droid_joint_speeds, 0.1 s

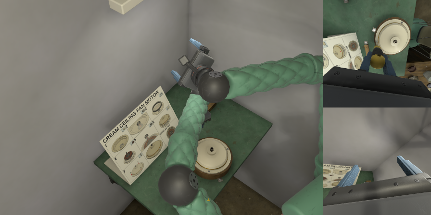R joints 157 14 -102 83 -99 95 -151, 660 38 1617, 89 -35 -31, -2 -69 72, 110. L joints 145 12 -128 101 -37 69 135, 668 -72 1111, 0 1 -100, -97 23 0, 31. Torso joints 500. Camera 117 604 2392, 46 -39 -80, -68 -73 -4

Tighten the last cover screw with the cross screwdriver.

[0.00, 0.00, 0.00, -0.01, 0.00, 0.00, -0.01, 0.00, -0.01, -0.02, -0.04, 0.01, 0.03, -0.06, 0.02, 0.82, -0.003]
